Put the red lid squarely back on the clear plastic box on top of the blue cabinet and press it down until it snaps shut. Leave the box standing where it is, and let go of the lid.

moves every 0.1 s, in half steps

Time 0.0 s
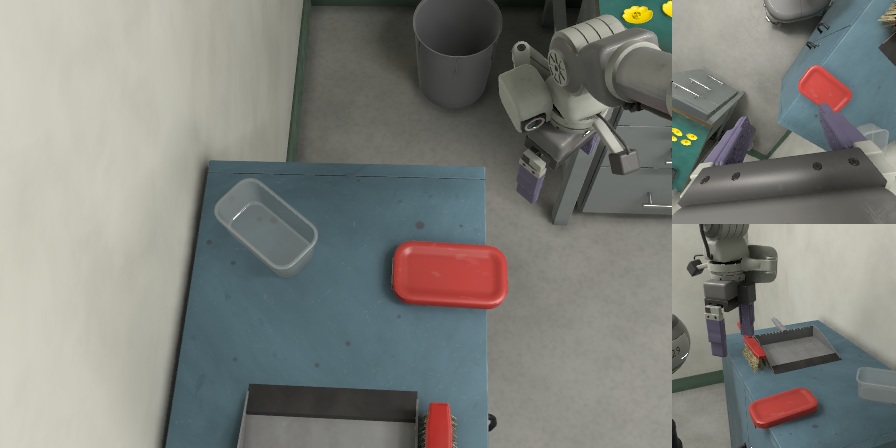C563 R550745391500600500426500432094e577640325

R500500500500500500461
R500510500499502503500
R500526500497506508500
R501552502493512519500
R499576503490516527500
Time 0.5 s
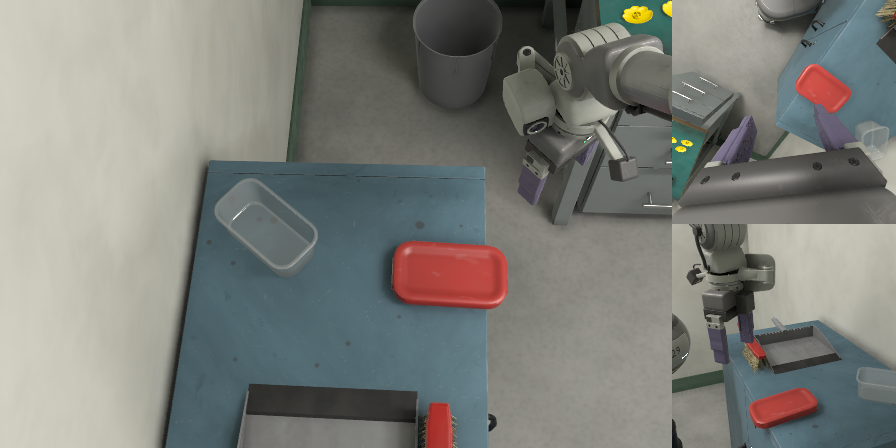C563 R550750391494600498424494436071e578642327

R500594504488520532500
R499602503488522536500
R501598497486524537500
R501588493487526539500
R505576487485526540500
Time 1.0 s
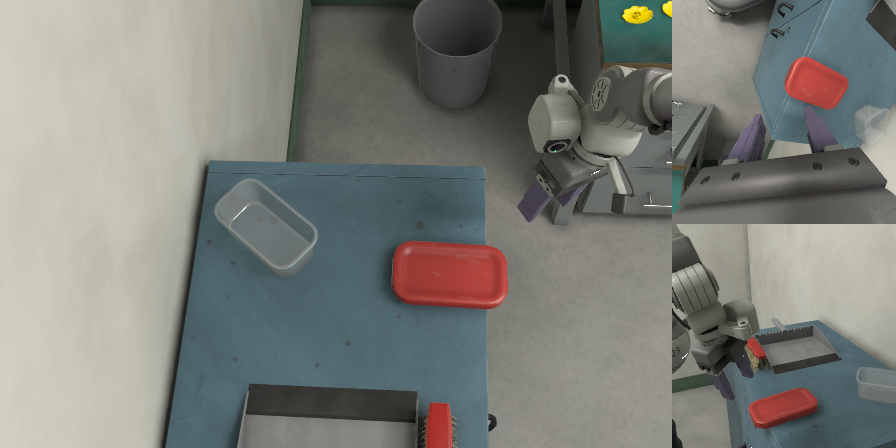C563 R550771391468594492419468451055e589652341

R504564480485526540500
R506552475485526540500
R506544471485526540500
R506540471487526539500
R508538470487524539500
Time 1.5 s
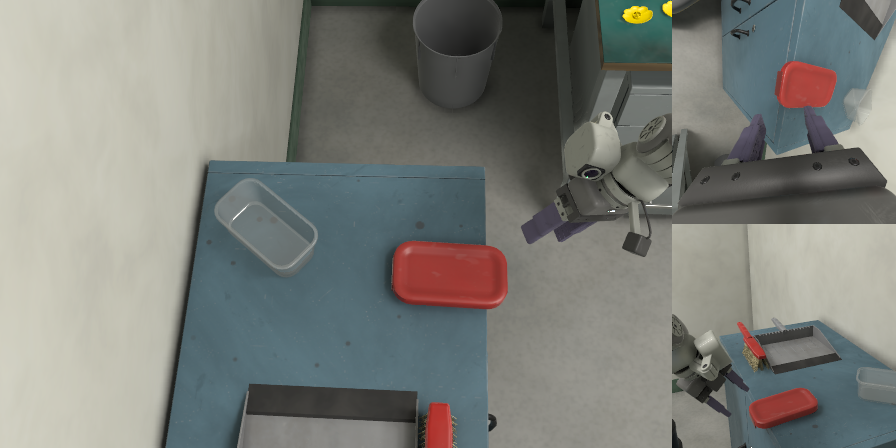C563 R551782385441580491425441471055e610664349

R508538470485524540500
R509538472486524542500
R509536472486526542500
R510536473485526540500
R498538477486524537500
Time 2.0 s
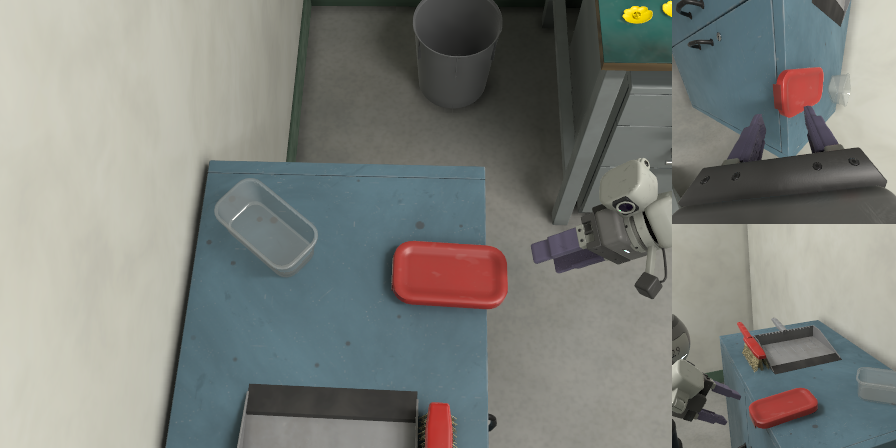C563 R553790379419559497441419490055e636684350

R478546481487522535500
R462546489491518528500
R458542495492514521500
R467528500
R480516500498504505500
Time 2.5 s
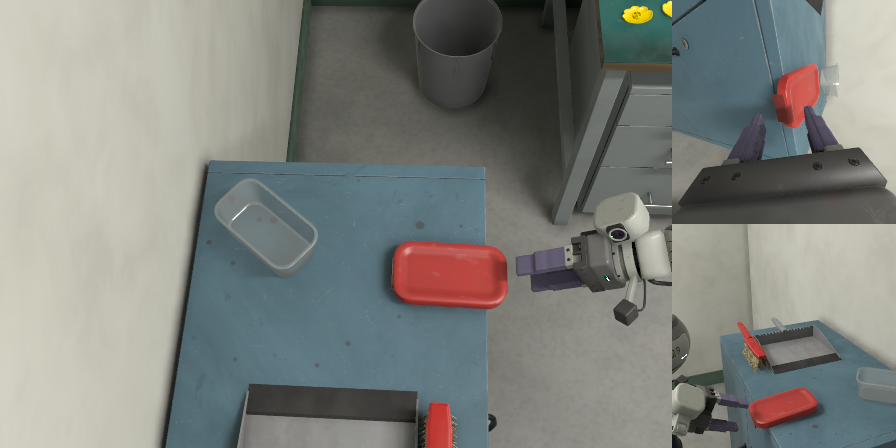C563 R546799378410544503456410501055e647707349

hold
hold
hold
R482506499500502500485
R466514498
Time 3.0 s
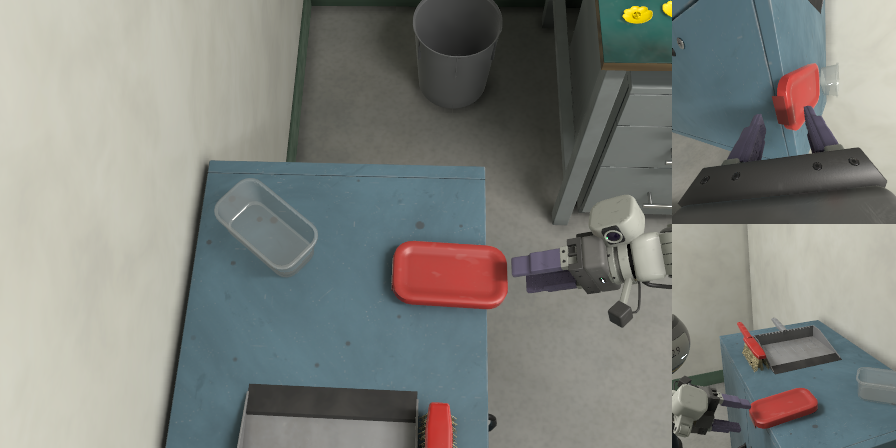C563 R544800378410544504456410502055e647710349

R455520499
R458520500
R472512502
hold
hold
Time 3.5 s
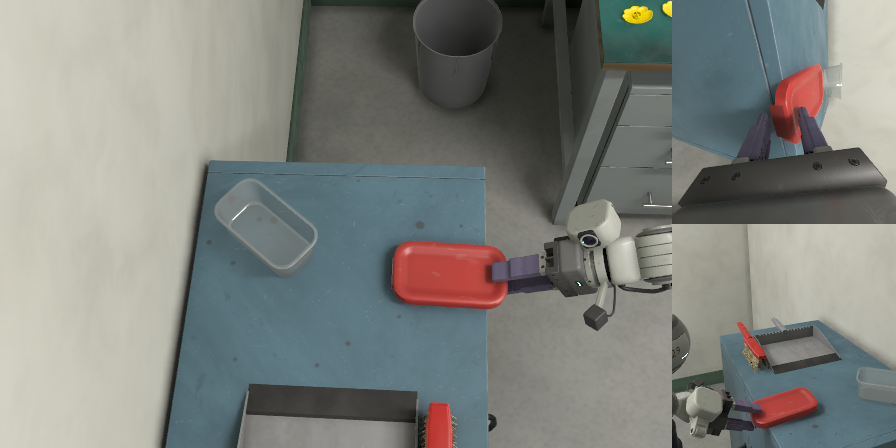C563 R538803378410544504456410502040e643715352

R499500498500500500460
hold
hold
hold
hold
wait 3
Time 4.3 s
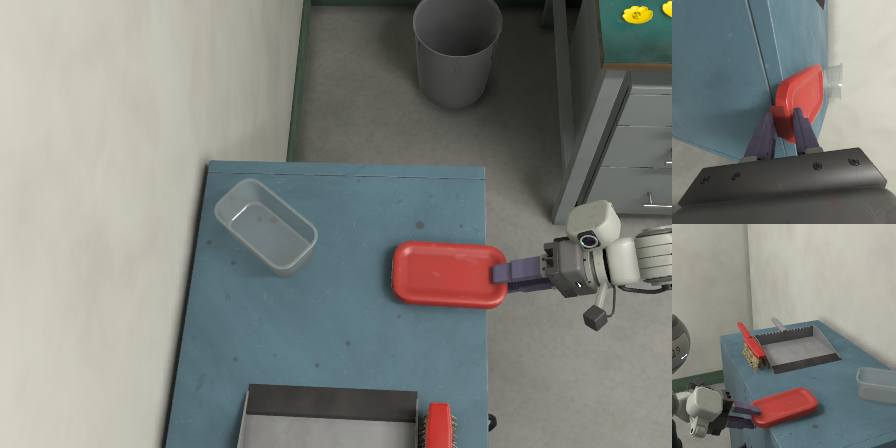C563 R538803378410544504456410502028e643716352

R500480500
R498460501
R491438500499504498500
R481428502499508498500
R464414503498514496500
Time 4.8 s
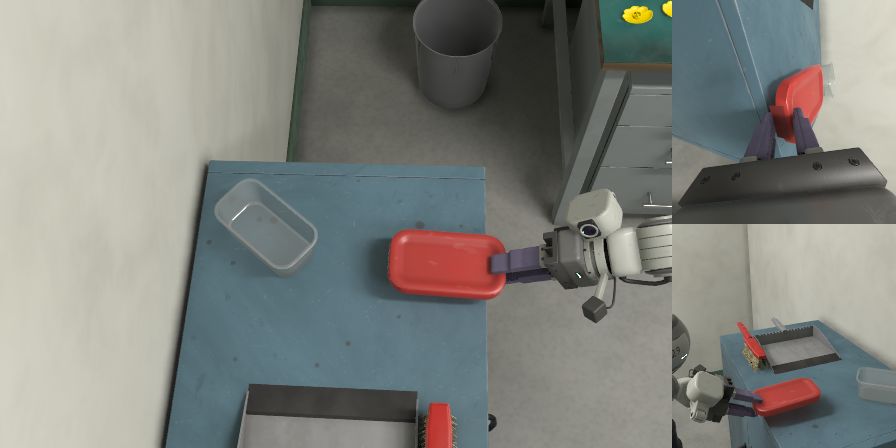C563 R536794378411545506455411503028e645709351

R449404504497518495500
R423410505496522491500
R403426505495526489500
R387446508495528489500
R382460511495532489500
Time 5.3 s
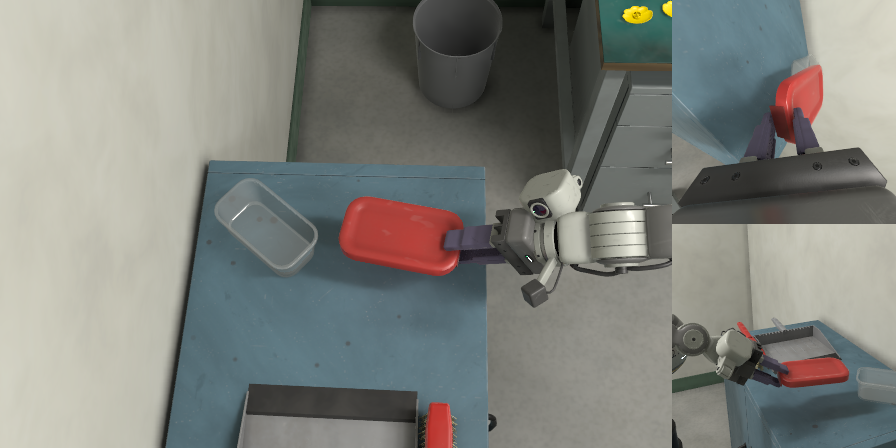C563 R517777380417553520449415515028e645716350

R377468510497534488500
R373474510497534488500
R371476511497534488500
R370480509494534487500e343526542
R371488507494534487500e333512533
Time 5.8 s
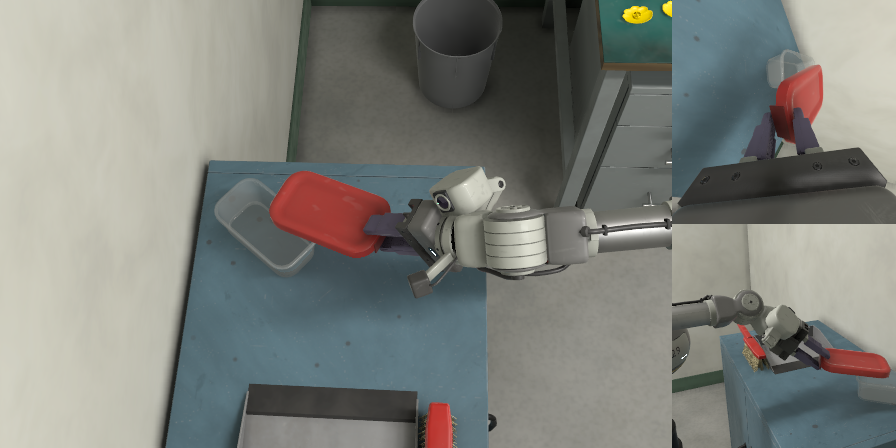C563 R493772383428561535447420529028e619732360

R371496507496532486500e325502521
R377502506497530488500e332496509
R387506504498528490500e347492498
R410508502498524492500e377494491
R435506502499518494500e406496488
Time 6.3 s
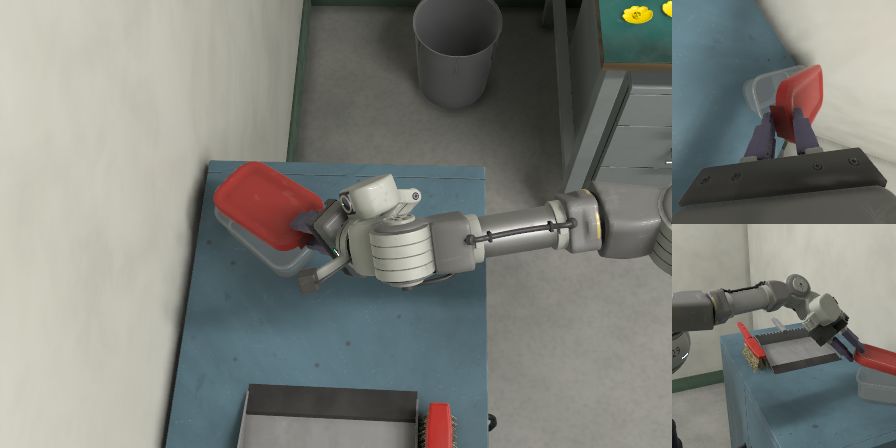C563 R466772384444569547448427545028e586731363

R463504502
R483502501
hold
hold
hold
R499512498
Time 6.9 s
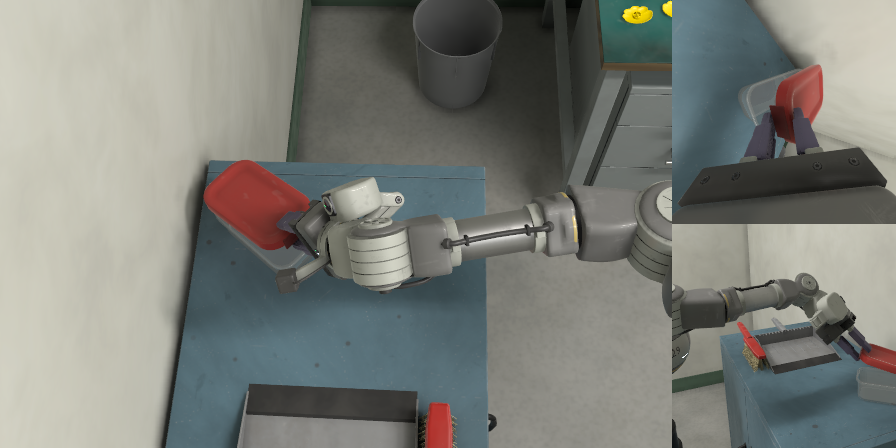C563 R463773385446569548449428546028e579731362

R497524499
R499532498
R501530497500502500500
R503520497
R505512496
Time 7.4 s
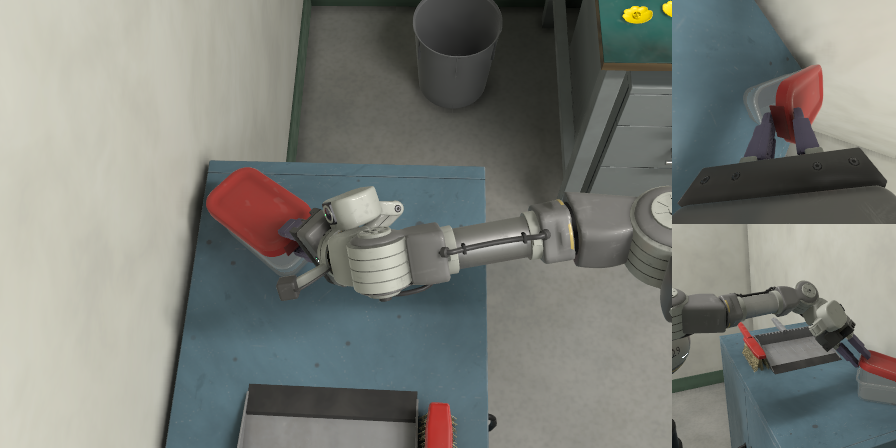C563 R463778384446569548449428547028e579733361

R505504496
R505504497e503492503
R505508497503500503500e506490504
R503514497506500504500e503492503
R505522496509500509500e512504501
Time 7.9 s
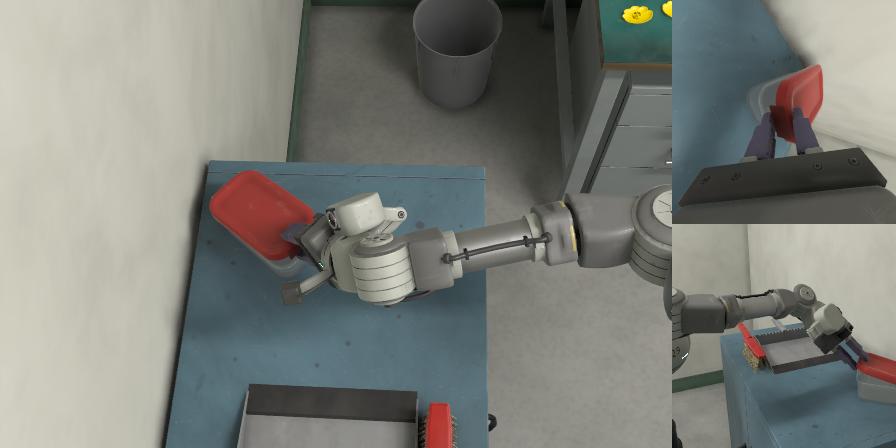C563 R464780384446568549450427546028e580732361

R505524496509500511500e511512499
R505526496511500515500e517518499
R505526496513498514500e514520498
R505522496510500513500e513516499
R505518496509500511500e508510498
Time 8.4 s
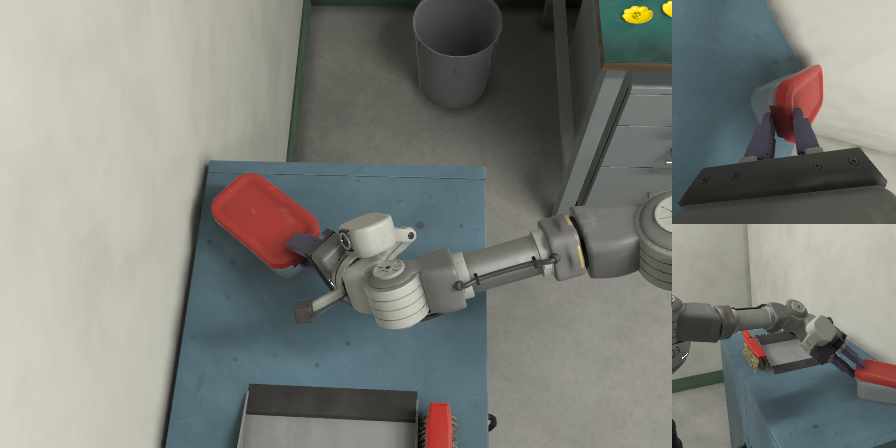C563 R465785383440559555456419540028e583736361

R503514497508500507500e504504500
R503512497508500507500e500500500
R501512497505500506500
R501510497505500506500e500500500
R501508497e500498500
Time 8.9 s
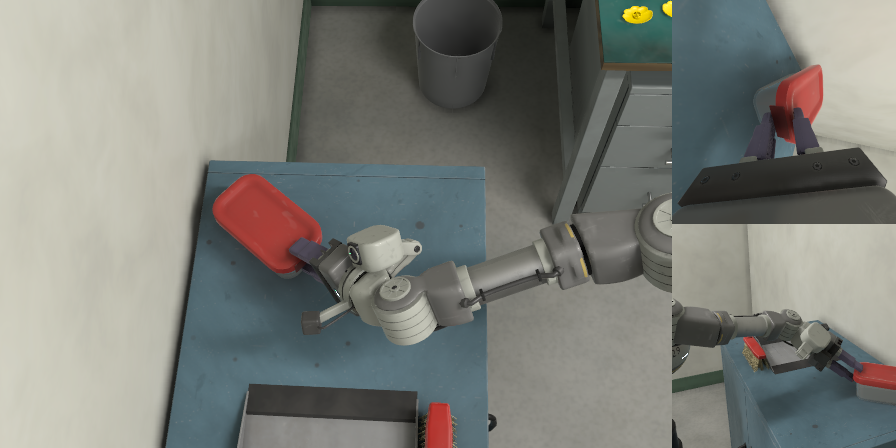C563 R465789382437552558462414535028e583737361

hold
hold
R500500500
hold
R500498500500500500518
R500498500
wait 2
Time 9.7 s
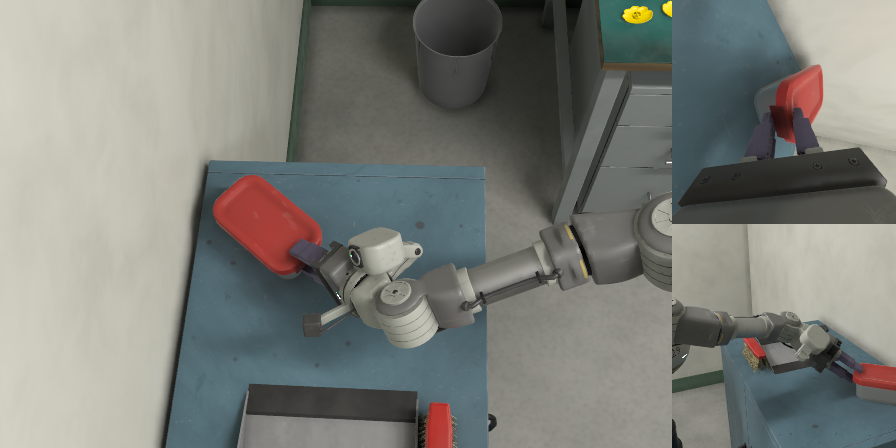C563 R465789382437551558462414534028e583736361

hold
hold
R502498499
R509488491
R516472486499500498500
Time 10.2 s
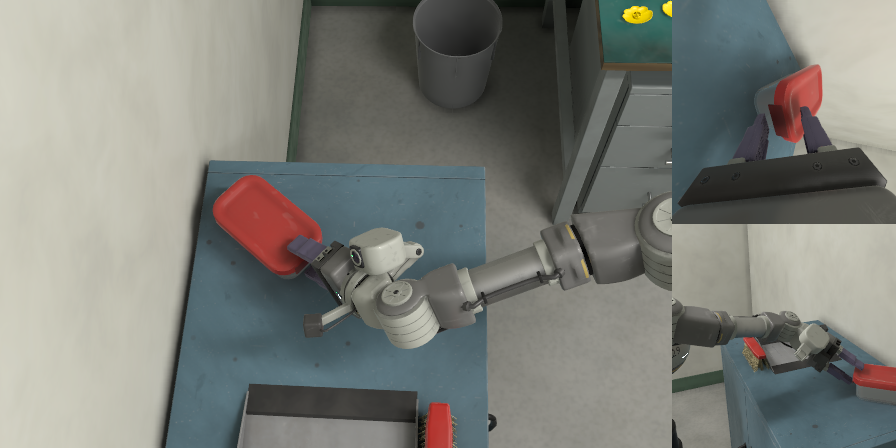C563 R466788382437551558462414534046e583736361

R514444487496500495500
R504424498491500491460
R479424521490500487460e476420509
R451440542486500484460e452428500
R429472561486500484500e424452489
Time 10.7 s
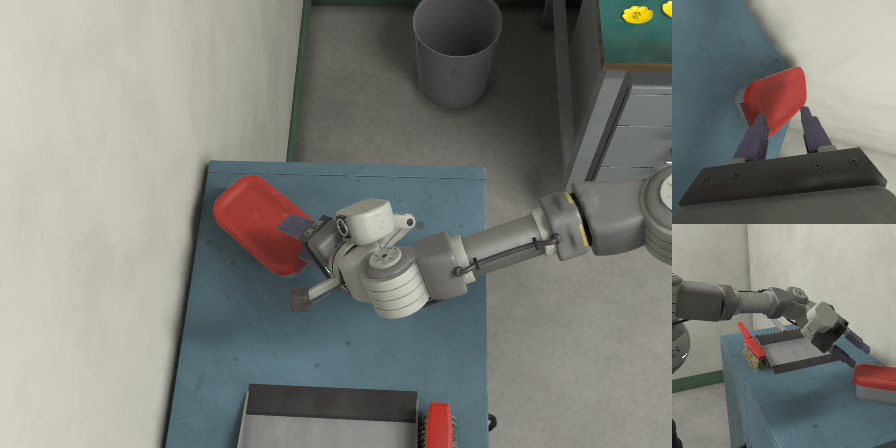C563 R462775385441560554456420540036e581723363

R418496571487500486500e414470480
R429524561491500489475
R448542546492500493500
R472548526
R488546512
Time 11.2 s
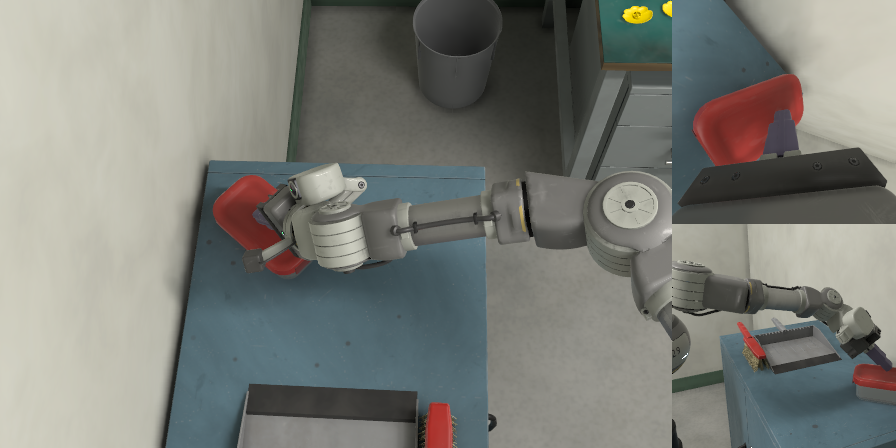C563 R450781396445567550450426545000e565721359

R497540503
R500532500
R502526499
R502526499
R502532499
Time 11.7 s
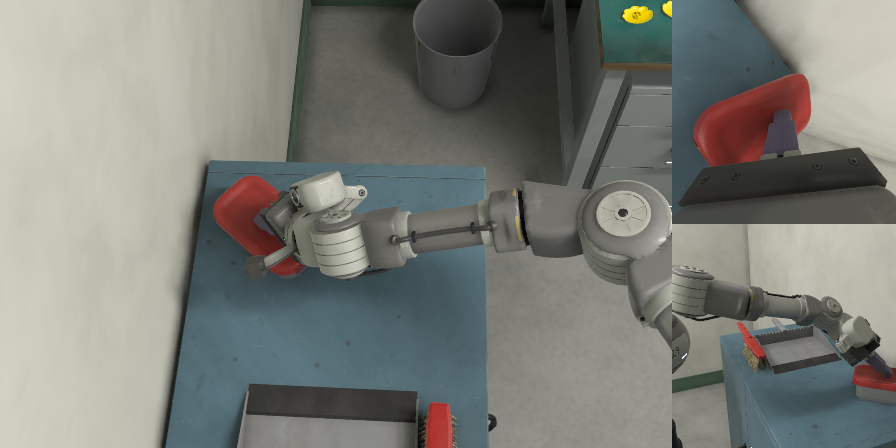C563 R450786396444566551451425544000e564724358

R502536499e496528495
R502536499e496526495
R502536499e494516496
Re494510496
hold
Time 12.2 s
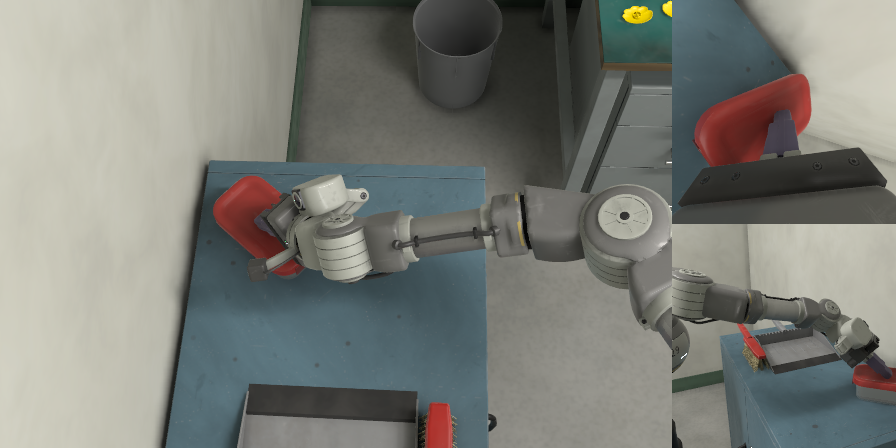C563 R450786396443564552452423543000e564726358

hold
R500514500
R502490499495500494540
R509454491495500494540
R518422483498500496540e522450514
R534400469499502498540e541442518
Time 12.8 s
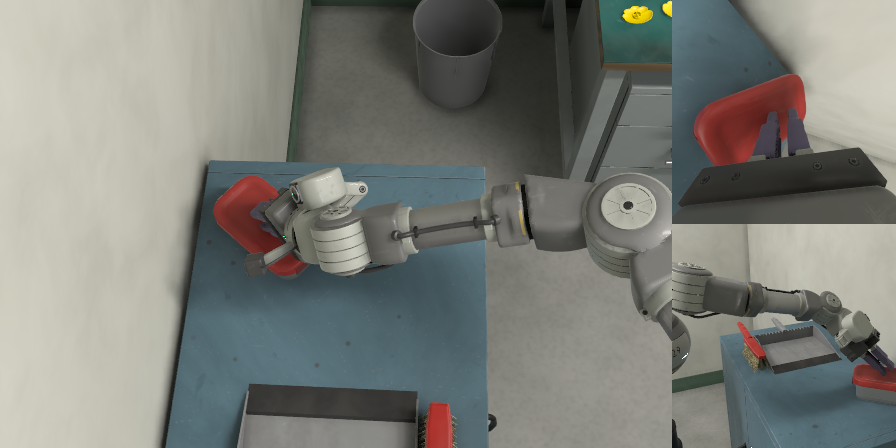C563 R451780395445566550451425545026e566720359

R546408461499500498540
R544426462499500498540
R536446468499500498529
R522470481
hold
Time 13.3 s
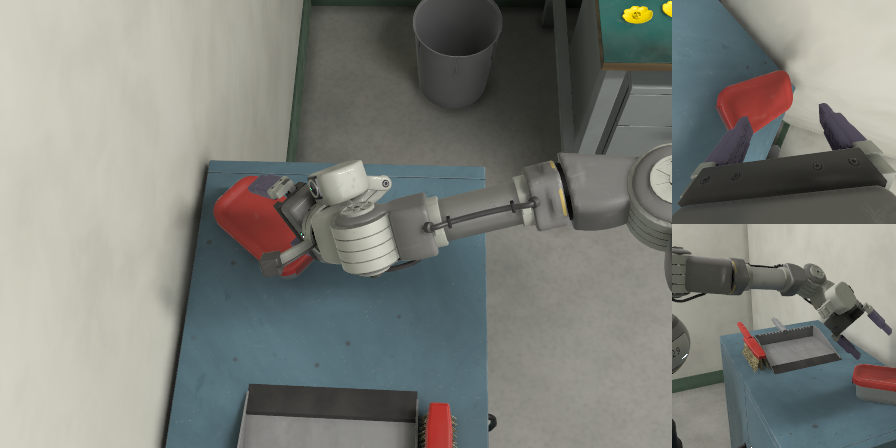C563 R459765388445567551451426545094e574711362

hold
hold
hold
hold
hold
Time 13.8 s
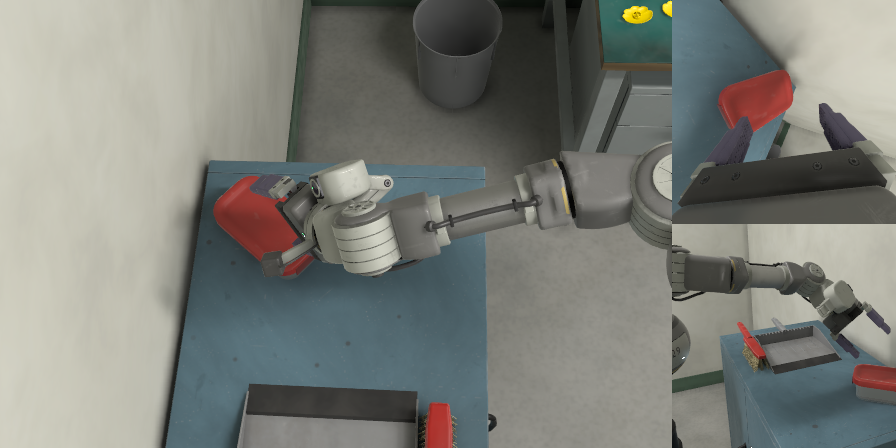C563 R459765388446567550450426545094e575710362

hold
hold
hold
hold
hold
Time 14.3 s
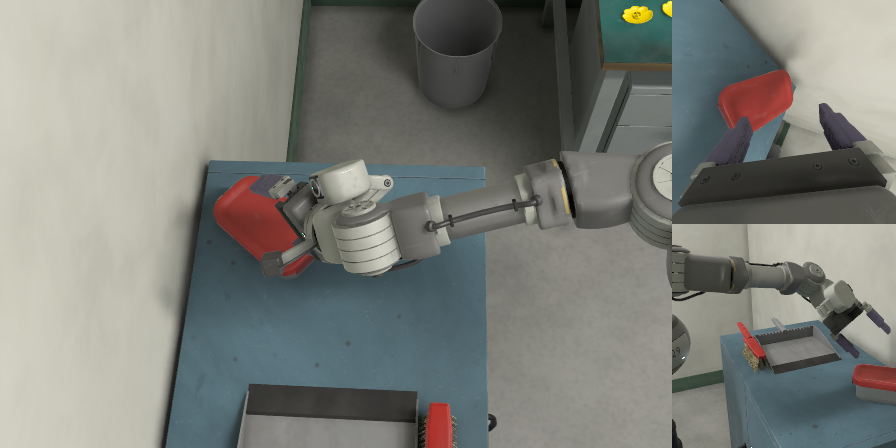C563 R459765388446567550450426545094e575710362

done
